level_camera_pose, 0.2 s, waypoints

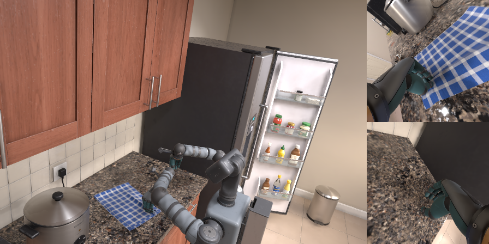R 49 854 1438, 0 100 0, -7 0 100, 31, tips 15 24 124, 21 70 125, 4 70 126, -12 71 122, -27 73 109. L -58 957 1185, -2 100 -1, 70 2 71, 0, tips 15 -34 124, 21 -49 125, 2 -49 125, -13 -49 122, -28 -49 109. Camera 1886, 5 35 94, 99 -14 0
R512713610500600500493500600031t500500500i500500500m500500500r500500500l500500500 L486739546498600499570502571000t500500500i500500500m500500500r500500500l500500500

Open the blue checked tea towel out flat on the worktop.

R512713610500600500493500600030t501500500m500500499 L486736546499600499570502571000t505461480i497524488m503512493r501501500l500499500
